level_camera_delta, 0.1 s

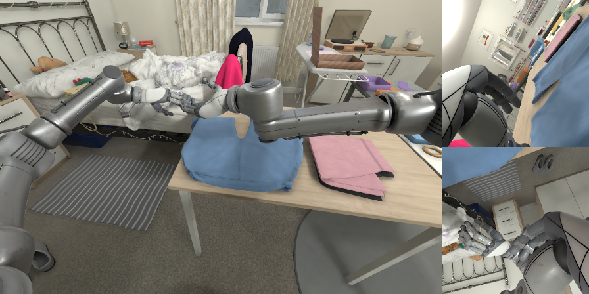R -69 215 517, -49 -20 85, -67 71 -22, 54, tips 13 16 134, 25 85 136, 6 86 135, -12 86 132. L -190 366 671, 48 78 39, -86 50 6, 54, tips 13 -16 134, 25 -86 135, 6 -86 135, -11 -86 131. Base. Camera 1257, 0 65 76, 100 0 0

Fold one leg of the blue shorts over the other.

R530523532458525520501t500500500i500501500r500500500 L500500500500500500501t500500500i499500500m500500500r500500500 B500500500
